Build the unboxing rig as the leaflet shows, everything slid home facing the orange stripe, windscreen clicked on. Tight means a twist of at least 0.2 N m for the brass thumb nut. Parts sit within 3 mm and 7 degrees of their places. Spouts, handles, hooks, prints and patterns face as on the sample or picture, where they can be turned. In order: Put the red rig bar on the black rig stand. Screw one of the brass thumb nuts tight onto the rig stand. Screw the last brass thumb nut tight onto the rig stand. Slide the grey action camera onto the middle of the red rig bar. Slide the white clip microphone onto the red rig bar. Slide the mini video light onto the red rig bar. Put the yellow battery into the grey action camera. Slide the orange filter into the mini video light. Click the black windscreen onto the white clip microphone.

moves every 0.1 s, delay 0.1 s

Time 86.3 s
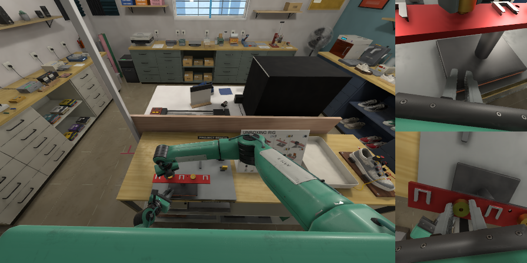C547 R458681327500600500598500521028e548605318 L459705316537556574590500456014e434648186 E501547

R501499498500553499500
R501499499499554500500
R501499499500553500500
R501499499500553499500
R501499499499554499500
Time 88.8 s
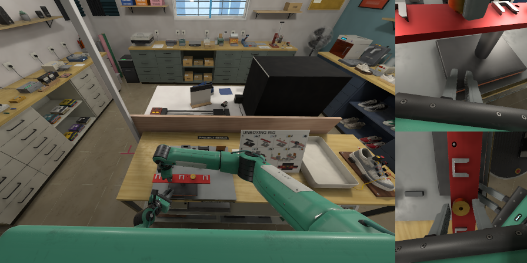C547 R458681327500600500532500405040e549618311 L459705316537556574590500456014e434648186 E501547

R501499499500447500500
R500500500500446501500
R500500500500446501500
R501499499500446500500
R501499499500445500500
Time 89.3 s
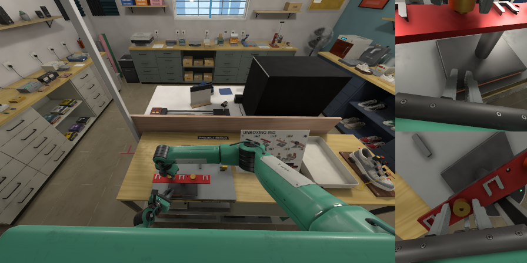C547 R458681327501600500598500479040e548609317 L459705316537556574590500456014e434648186 E501547

R500499500500446501500
R500499500500446501500
R501499499500446500500
R501500499500446500500
R500499500499446501500
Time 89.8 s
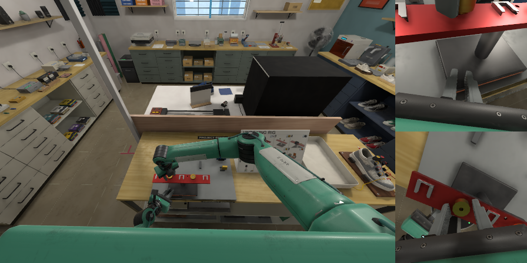C547 R458681327501600501568499574040e547601321 L459705316537556574590500456014e434648186 E501547

R500499500499446501500
R500500499500446501500
R500499499500446501500
R501499500500446501500
R501499500500445500500
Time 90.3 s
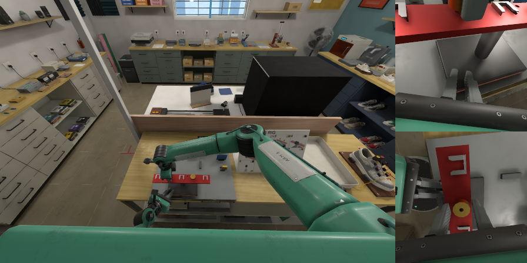C547 R458681327500600500471500596040e545594323 L459705316537556574590500456014e434648186 E501547

R500500499500446500500
R500500499500446501500
R500499500500446501500
R501499499500446501500
R501499499500446501500
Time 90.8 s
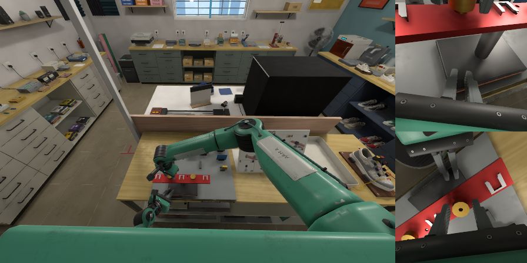C547 R457681327500600500403499524040e543589325 L459705316537556574590500456014e434648186 E501547

R501499500500446500500
R500500499500446500500
R500499500500446500500
R501499500500446500500
R501500499500446501500
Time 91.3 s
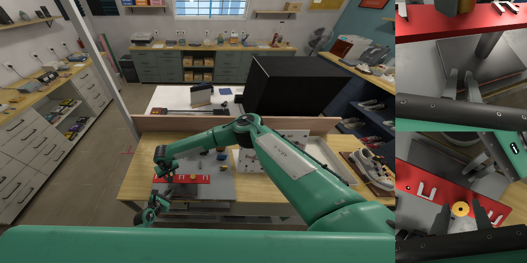C547 R458681327500600500430500428040e541585325 L459705316537556574590500456014e434648186 E501547

R500500499500458501500
R500499499500480500500
hold
hold
R501500500500501500460
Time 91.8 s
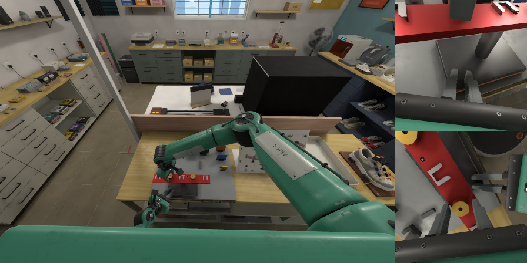C547 R457681327500600500462500407040e541583326 L459705316537556574590500456014e434648186 E501547

hold
R501499500500500500500
hold
R500499499500512500500
R500499499500534500500
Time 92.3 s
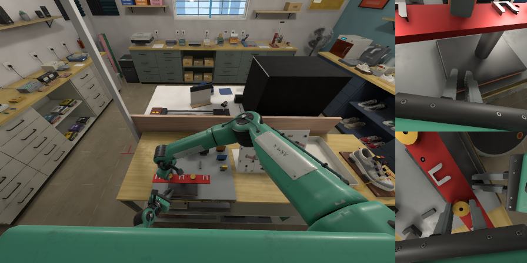C547 R458681327500600500455500411029e541584325 L459705316537556574590500456014e434648186 E501547

R500499499500549500500
R500499499500554499500
R500499499500554499500
R500499499500554499500
R500499499500555499500
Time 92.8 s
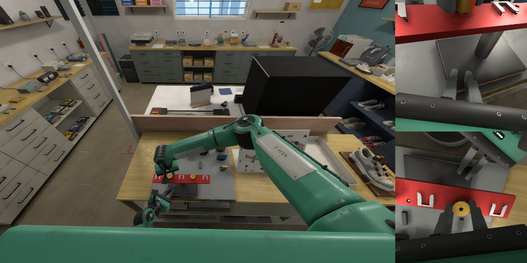C547 R457681327499600500401499489029e543587325 L458705316537556574590500456014e434648186 E501547

R500499499500554499500
R500499499500554499500
R500499499499554499500
R500499499499554499500
R500499499499554499500
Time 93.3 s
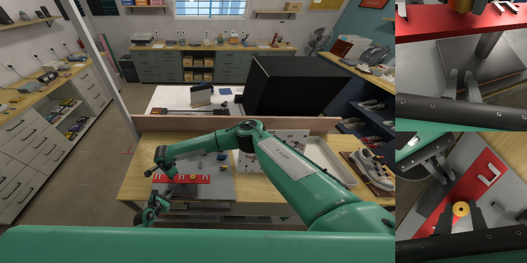C547 R458681327499600501440499580029e545592324 L458705316537556574590500456014e434648186 E501547

R500499499499554499500
R500499499499554499500
R500499499499554499500
R500499499499554499500
R500499499499554500500
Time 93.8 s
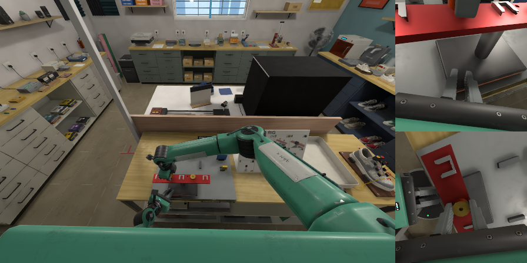C547 R458681327500600501538499593029e546598322 L459705316537556574590500456014e434648186 E501547

R500499499499554500500
R500499499499554500500
R500499499499554500500
R500499499499554500500
R500499499499554499500
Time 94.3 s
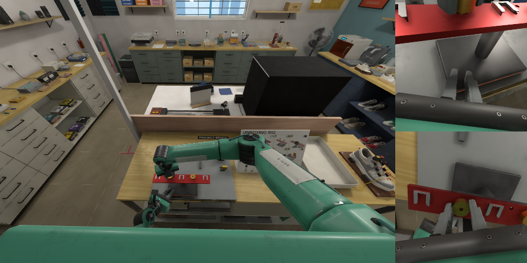C547 R458681327500600500599500515029e548605318 L459705316537556574590500456014e434648186 E501547

R500499499500554499500
R500499499500553499500
R500499499500554499500e500512493
R500499499500555499500
R500499499499554499500
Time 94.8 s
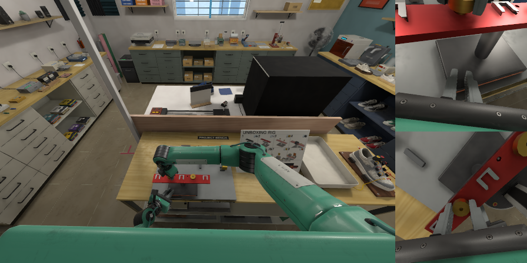C547 R458681327500600500563501423029e549613314 L459705316537556574590500456014e434648186 E501547

R500499499499554499500
R500499499499541499500
R500499499499520500500
hold
hold
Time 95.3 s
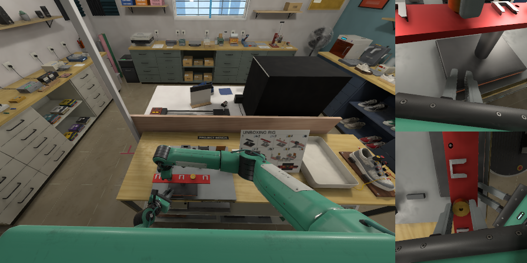C547 R458681327500600501509501400029e549619310 L459705316537556574590500456014e434648186 E501547

R500499499499500500511
hold
hold
hold
R501500500500496500500
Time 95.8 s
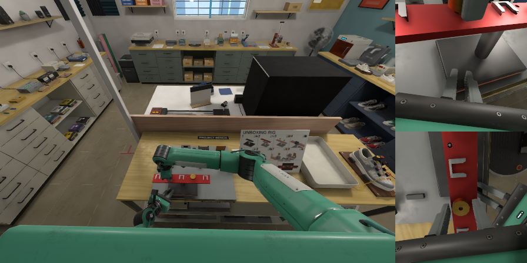C547 R458681327500600500509500400040e549619310 L459705316537556574590500456014e434648186 E501547

R501500500500477500500
R501499499500456500500
R500499499500447501500
R500500500500446501500
R501500500500446500500
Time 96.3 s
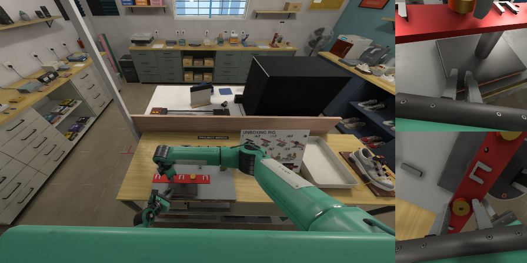C547 R458681327500600500575500434040e549612315 L459705316537556574590500456014e434648186 E501547

R501499499500445500500
R501499499500446501500
R501499500500446501500
R500499500500446500500
R500499499500446500500
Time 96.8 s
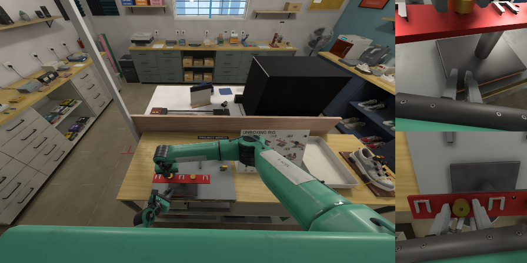C547 R457681327500600500595500532040e547603319 L459705316537556574590500456014e434648186 E501547

R500500499500446501500
R500500499500446501500
R501499500500446501500
R501499500500446500500
R500499499500446500500
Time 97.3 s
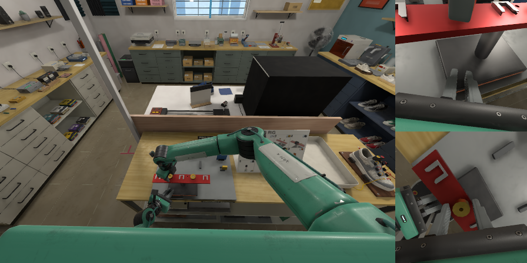C547 R458681327500600501521499598040e546596322 L459705316537556574590500456014e434648186 E501547

R500499499499446501500
R501499500499446501500
R501500500500445501500
R501500499500446501500
R500499499500446501500
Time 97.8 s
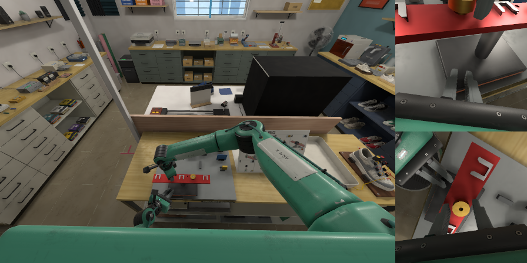C547 R458681327500600500426500568040e544591324 L459705316537556574590500456014e434648186 E501547

R500499499500446500500
R500499500500446500500
R500499500500446501500
R501500499500446501500
R501499499500445501500
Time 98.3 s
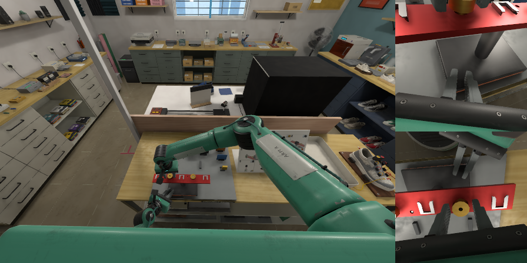C547 R457681327500600500404500471040e542586325 L459705316537556574590500456014e434648186 E501547

R501499500500446500500
R500500500500446500500
R500500499500450501500
R500499499500469501500
R501499500500489500500
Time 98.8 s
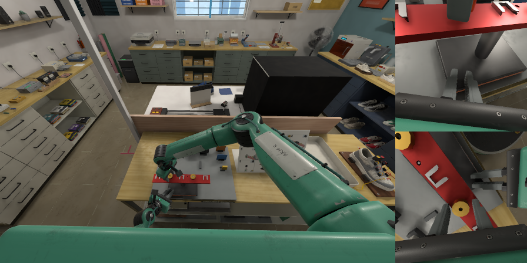C547 R457681327500600500462499407040e541583326 L459705316537556574590500456014e434648186 E501547

hold
R501500499500500500460
hold
hold
hold
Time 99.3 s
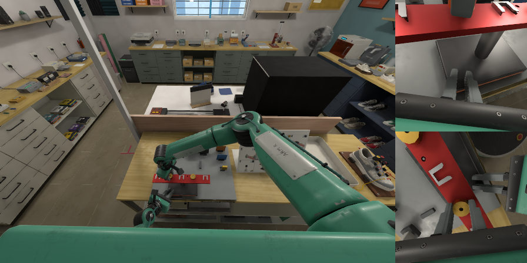C547 R458681327500600500464500407027e541583325 L459705316537556574590500456014e434648186 E501547

R500499499500504500500
R500499499500523500500
R500499499500544499500
R500499499500552499500
R500499499500554499500
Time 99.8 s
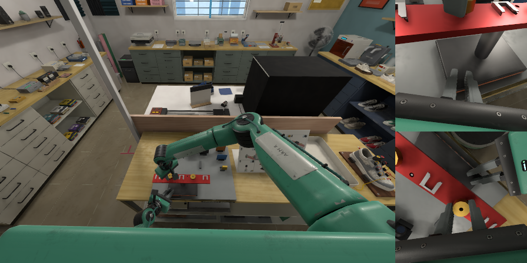C547 R457681327499600500420499439027e542585325 L459705316537556574590500456014e434648186 E501547

R500499499500554499500
R500499499500554499500
R500499499500554498500
R500499499499554498500
R500499499499555499500
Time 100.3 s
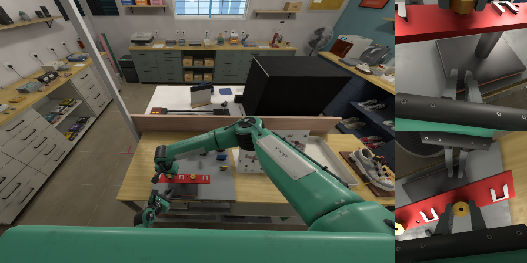C547 R457681327499600501407499537027e543589324 L458705316537556574590500456014e434648186 E501547

R500499499499555499500
R500499499499554499500
R500499499499554499500
R500499499499555499500
R500499499498554499500
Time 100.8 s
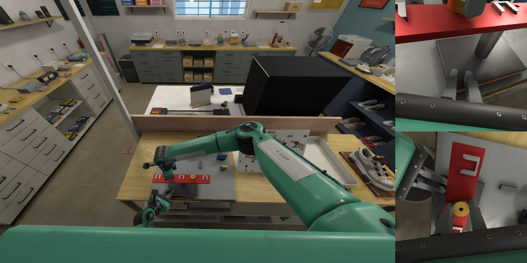C547 R457681327500600502485498599027e545594323 L458705316537556574590500456014e434648186 E501547

R500499499498554500500
R500499499499554500500
R500499499499554500500e502508497
R500499499499554500500
R500499499499554500500
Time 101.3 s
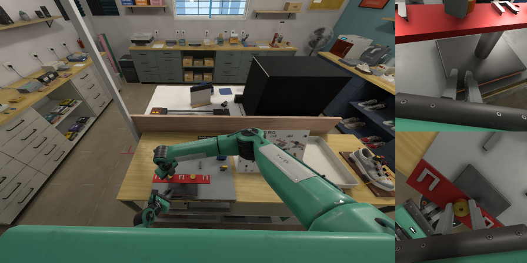C547 R458681327500600501577499563027e547600321 L459705316537556574590500456014e434648186 E501547

R500499499499554500500
R500499499499554500500
R500499499499554500500
R500499499499554500500
R500499499499554500500
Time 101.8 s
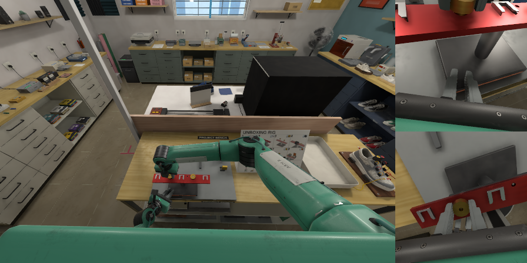C547 R458681327500600501594500466027e549608317 L459705316537556574590500456014e434648186 E501547

R500499499499554500500
R500499499499554500500
R500499499499554500500
R500499499499550500500
R500499499499531500500
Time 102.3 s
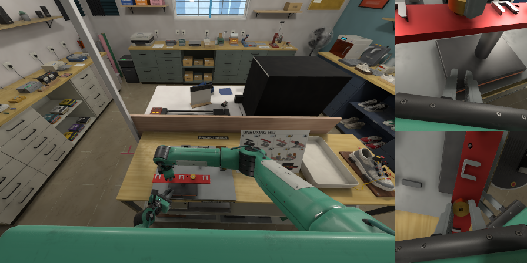C547 R458681327500600501521501402027e549617312 L459705316537556574590500456014e434648186 E501547

R500499499499511500500
hold
hold
R500499499499500500513
hold
hold
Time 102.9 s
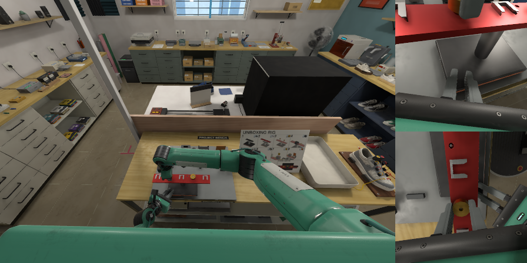C547 R458681327500600500511500401040e549617311 L459705316537556574590500456014e434648186 E501547

hold
R501500500500496500500
R501500500500477500500
R501500499500456500500
R500499499500447500500
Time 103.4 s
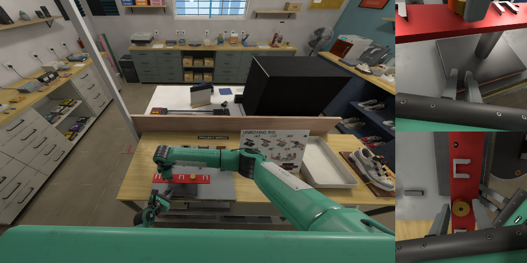C547 R458681327500600500535500406040e549614313 L459705316537556574590500456014e434648186 E501547

R500499500500446501500
R500499500500446501500
R501499500500446500500
R501499499500446500500
R501500499500446501500
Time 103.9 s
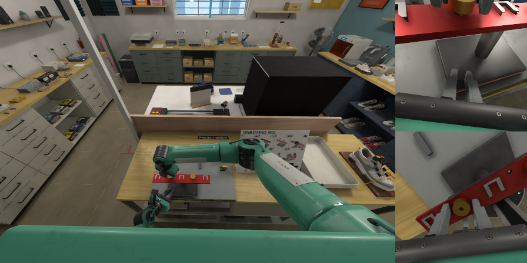C547 R458681327501600500598499482040e548605318 L459705316537556574590500456014e434648186 E501547

R501500500500446501500
R500499500500446500500
R500499500500447500500
R500500499500446501500
R500499499499445501500
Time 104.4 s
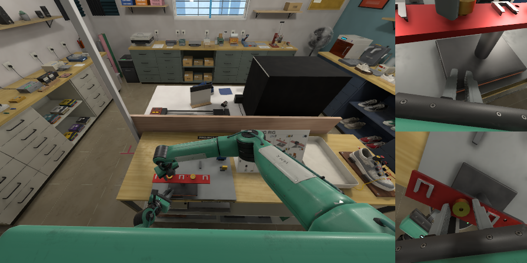C547 R458681327501600501566499575040e546598322 L459705316537556574590500456014e434648186 E501547

R501499499500445500500
R501499500500446501500
R501499499500446501500
R500499500500446501500
R500500499500446500500
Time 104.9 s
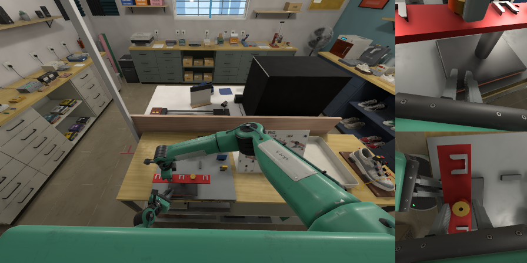C547 R458681327500600501468499595040e545592324 L459705316537556574590500456014e434648186 E501547

R500499500500446500500
R500499499500446500500
R500500499500446501500
R501500500499446501500
R501499500500445500500
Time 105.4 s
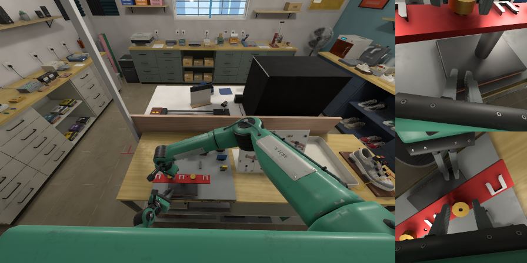C547 R457681327500600500402500521040e543587325 L459705316537556574590500456014e434648186 E501547

R500499500500445501500
R501499499500446501500
R501500499500446500500
R500500499500445500500
R500499499500450501500
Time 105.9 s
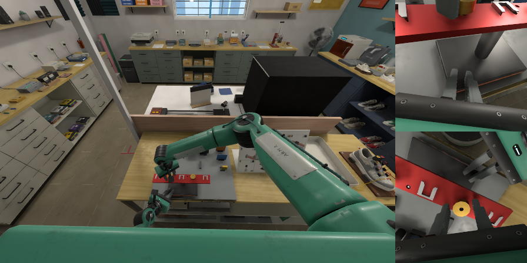C547 R457681327500600500432500426040e540584325 L459705316537556574590500456014e434648186 E501547

R501499500500469500500
R501499500500489500500
hold
R501500500500500500460
hold
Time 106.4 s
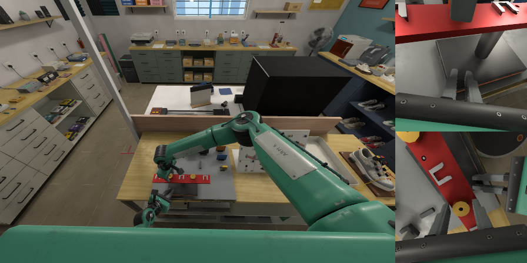C547 R457681327500600500465500406039e540583326 L459705316537556574590500456014e434648186 E501547

hold
hold
R500500499500504500500
R500500499500523500500
R500500499500544499500
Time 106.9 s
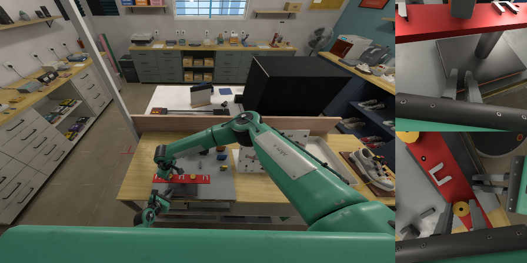C547 R457681327500600500459499409029e541584326 L459705316537556574590500456014e434648186 E501547

R500500499500553499500
R500500499500554499500
R500500499500554499500
R500500499500554499500
R500500499500554499500
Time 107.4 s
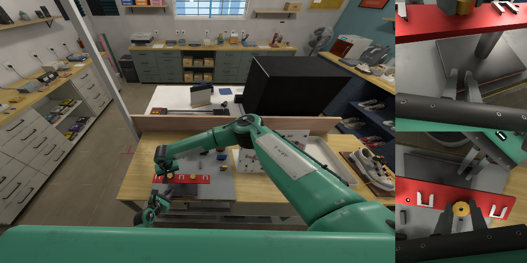C547 R457681327499600500401499485029e542587325 L458705316537556574590500456014e434648186 E501547

R500500499500554499500
R500500499500554499500
R500500499500555498500
R500500499499554498500
R500500499499554499500
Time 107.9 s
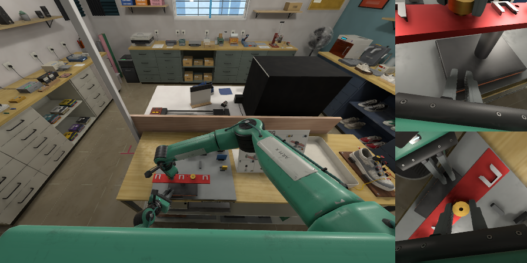C547 R457681327500600501437499578029e544592324 L458705316537556574590500456014e434648186 E501547

R501500500500555499500
R501500500500554499500
R501500500500555499500
R501500499499556499500
R501500499499557499500
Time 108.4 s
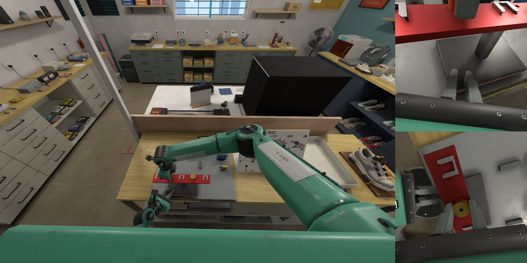C547 R457681327500600501533499594030e546597322 L459705316537556574590500456014e434648186 E501547

R501500499500556500500
R501500499500556500500
R500500499499556500500
R500500499499556500500
R500500499499555500500
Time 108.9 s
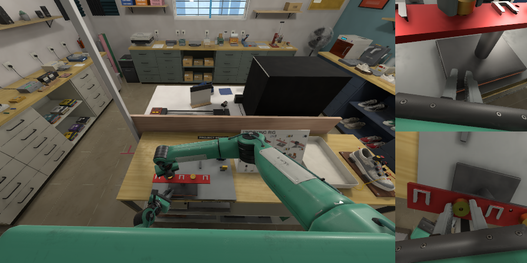C547 R458681327500600500598500519030e548605319 L459705316537556574590500456014e434648186 E501547

R500500500499555499500e501512494
R500500499500556499500
R500500499500556499500
R500500499500556499500
R500500500500556499500
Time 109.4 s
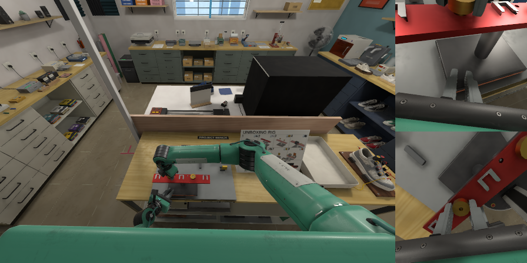C547 R458681327499600500566500425028e549612314 L459705316537556574590500456014e434648186 E501547

R501500500500552499500
R501500500499533499500
R500500499499512499500
hold
hold
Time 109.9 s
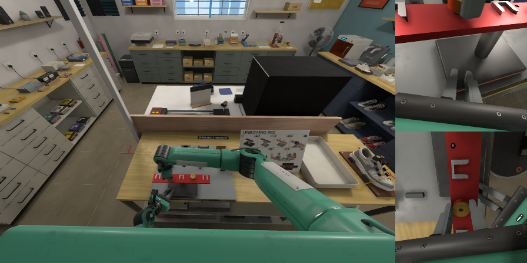C547 R458681327500600500513500401029e549617312 L458705316537556574590500456014e434648186 E501547

R500500499500501500511
hold
hold
hold
R500499500500496500500
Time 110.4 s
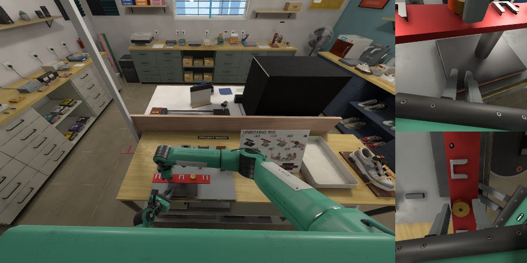C547 R458681327500600500512500401040e550617311 L459705316537556574590500456014e434648186 E501547

R500499500500477500500
R500500499500456500500
R500500499500447500500
R501499499500446500500
R501499500500446501500
